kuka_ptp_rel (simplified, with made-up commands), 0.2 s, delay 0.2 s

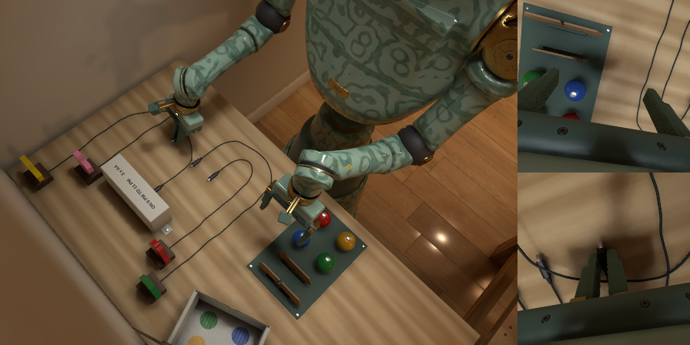R joints 4 7 -2 89 31 -90 35, 413 -281 26, 26 -3 -97, -12 -99 0, 11. L joints 11 -4 -20 103 37 -122 61, 423 116 146, 26 0 -96, 0 -100 0, 110. Torso joints 483. Base. Camera 771 270 1126, -36 -26 -90, -71 70 8

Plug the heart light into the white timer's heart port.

R: PTP_REL {A1 4.46, A2 -3.23, A3 -2.41, A4 -2.94, A5 -1.91, A6 -1.94, A7 1.63}
R: GRIP(0.0)
L: PTP_REL {A1 -0.07, A2 -0.06, A3 -0.07, A4 0.11, A5 -0.08, A6 -0.08, A7 0.08}
